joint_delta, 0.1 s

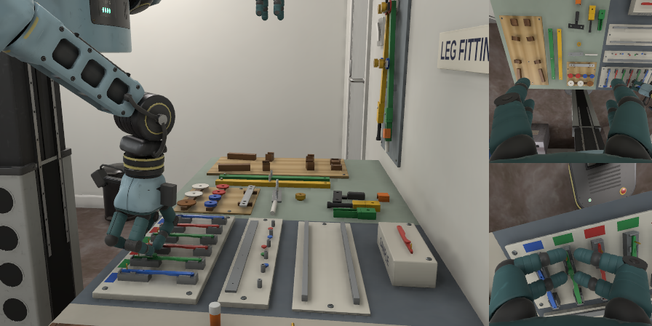R joints 54 78 -103 122 58 -56 -23, 267 -307 14, -8 3 -100, 24 97 1, 7, tips 19 -12 109, 19 12 109, -19 12 109, -19 -12 109. L joints 114 39 -92 102 -69 99 -25, 434 125 409, 0 0 -100, 0 -100 0, 112, tips 19 66 131, 19 -66 131, -19 -66 131, -19 66 131. Torso joints 800. Base. Camera 515 -957 316, -13 97 -23, 99 13 -1

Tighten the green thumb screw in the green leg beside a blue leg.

R534496464500476476147500t500500500i500500500m500500500r500500500 L501500500499501501500500 B500500500
